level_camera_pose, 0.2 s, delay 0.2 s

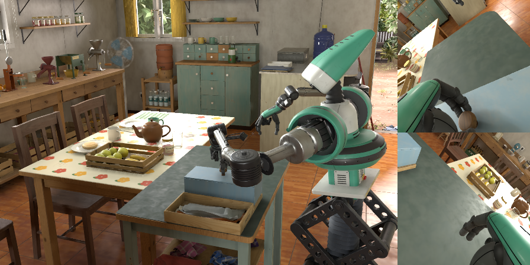R 326 599 1944, 0 100 1, -98 -1 18, 62, tips 15 9 124, 24 85 126, 6 85 126, -10 40 66, -21 39 60. L 87 653 1614, 0 100 -1, -13 -1 -99, 22, tips 15 -27 124, 24 -65 125, 6 -65 125, -10 -43 56, -22 -42 51. Base. Camera 1594, -1 29 96, 100 2 0
R581650736500600501402499518062t500500500i500500500m500500500r500500500l500500500 L522663653500600499487499401022t500500500i500500500m500500500r500500500l500500500 B500500500

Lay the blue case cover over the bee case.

L522666653500600500488500401008t504469488i498516494m499515494l501501501
